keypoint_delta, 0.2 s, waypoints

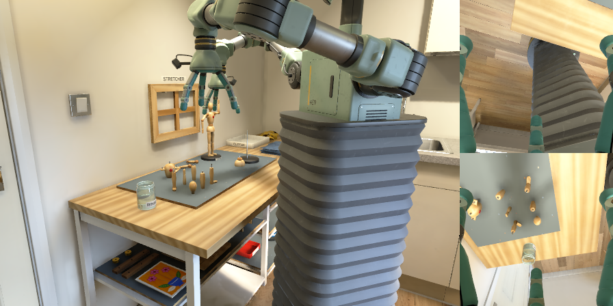R -46 127 1270, 0 100 0, 28 0 -96, 142, tips 0 -82 147, 71 41 147, -71 41 147. L -68 71 870, 0 100 0, -28 0 96, 142, tips 0 82 147, 71 -41 147, -71 -41 147. Base. Camera 475, 0 24 97, 100 0 0

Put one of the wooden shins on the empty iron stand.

R500500500500500500500500500 L500500500500500500499500500 B492494540
